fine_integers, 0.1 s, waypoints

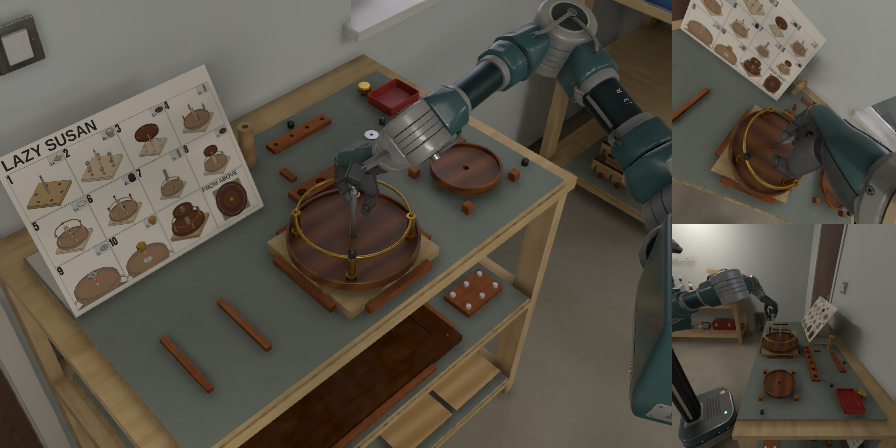R 547 -160 220, 0 -1 -100, 86 -50 0, 15, tips 15 26 125, 15 67 126, 6 44 74, -10 40 66, -22 39 59. Base. Camera 302 715 1066, 22 -68 -70, -95 -30 0
54683,-15965,22034,27187,15630,-70,1456,1472,2579,12463,1537,6704,12559,610,4366,7403,-960,4031,6569,-2157,3903,5928,0,0,0

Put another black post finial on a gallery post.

56965,-29940,20292,27179,15769,-86,1455,1467,2587,12463,1501,6708,12589,603,4358,7404,-961,4036,6580,-2141,3896,5924,-7,-40,2
